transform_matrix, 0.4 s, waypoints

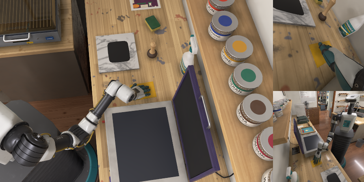R 544 -258 6, -16 0 -99, 98 -8 -16, 30, tips 55 104 74, 26 141 100, 3 156 99, -18 145 97, -39 120 89. Camera 53 -596 1439, 34 23 -91, 60 -80 3
matrix: 0.082 0.984 -0.158 0.544 0.997 -0.083 0.001 -0.258 -0.012 -0.158 -0.987 0.006; gripper: 0.030; thumb: 0.055 0.104 0.074; index: 0.026 0.141 0.100; middle: 0.003 0.156 0.099; ring: -0.018 0.145 0.097; little: -0.039 0.120 0.089

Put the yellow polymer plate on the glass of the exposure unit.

matrix: -0.236 0.954 -0.187 0.500 0.971 0.237 -0.020 -0.205 0.025 -0.186 -0.982 0.006; gripper: 0.028; thumb: 0.055 0.104 0.075; index: 0.026 0.144 0.096; middle: 0.006 0.152 0.103; ring: -0.018 0.144 0.098; little: -0.040 0.122 0.086
